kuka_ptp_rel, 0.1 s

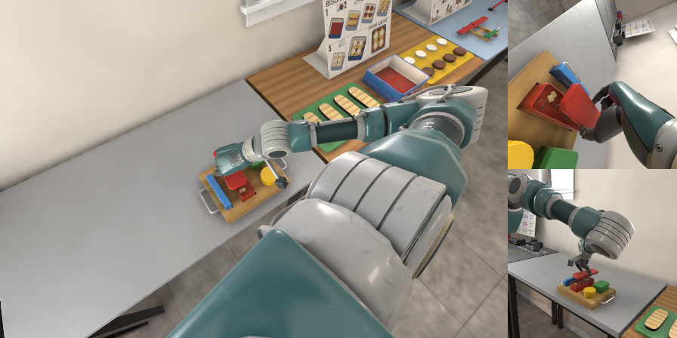R joints -22 73 -15 131 43 -29 -30, 376 -215 107, 46 -15 -87, 31 95 0, 36, tips 15 11 124, 15 78 125, 6 44 63, -10 43 56, -22 42 51. Torso joints 845. Base. Camera 97 -51 687, 33 -33 -88, -70 -71 0

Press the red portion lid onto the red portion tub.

PTP_REL {A1 -1.66, A2 2.78, A3 -0.72, A4 -0.22, A5 1.22, A6 3.66, A7 -1.59}
GRIP(20.0)
